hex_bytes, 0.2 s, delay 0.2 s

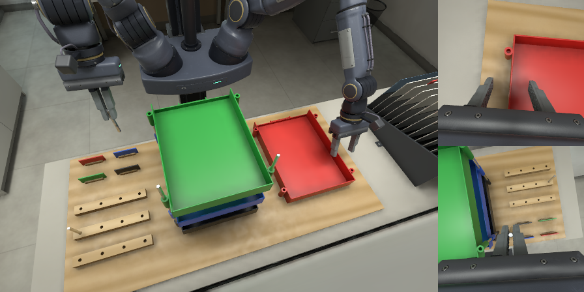R -247 423 346, 7 94 -34, -98 0 -21, 6. L 446 668 401, 12 91 -41, -96 0 -28, 60. Base. Camera 749, 2 85 52, 100 -3 0

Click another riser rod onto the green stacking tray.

7736A579D81E7F77C4FEE80080080080080080073F800800800
